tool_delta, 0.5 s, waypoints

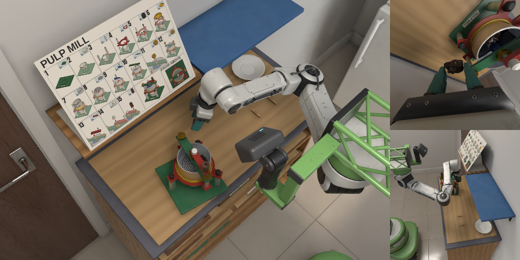R 7 1135 743, -27 96 1, -4 0 -100, 43. Base. Camera 1359, 0 85 53, 100 0 0

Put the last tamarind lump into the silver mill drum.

R448619495492523453499 B500500500
